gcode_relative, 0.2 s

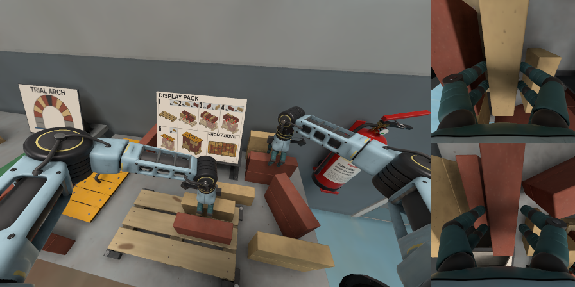R 538 -302 203, 0 0 -100, -97 26 0, 56, tips 19 -36 131, 19 36 131, -19 36 131, -19 -36 131. L 370 7 152, 0 0 -100, 97 -25 0, 47, tips 19 32 130, 19 -31 131, -19 -31 131, -19 32 131. Base. Camera 135 -7 720, 70 -5 -71, -7 -100 0

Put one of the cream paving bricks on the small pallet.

T1 G91 G1 X0.5 Y-0.1 Z-3.6 A0.0 B0.0 C0.0 S47.1
T1 M100 (thumb) 0.0 3.1 0.0
T1 M100 (index) 0.0 -2.9 0.0
T1 M100 (middle) 0.0 -2.9 0.0
T1 M100 (ring) 0.0 2.8 0.0
T2 G91 G1 X0.4 Y0.4 Z16.5 A0.0 B0.0 C0.0 S56.4
T2 M100 (thumb) 0.0 5.9 0.0
T2 M100 (index) 0.0 -6.3 0.0
T2 M100 (middle) 0.0 -6.3 0.0
T2 M100 (ring) 0.0 6.0 0.1
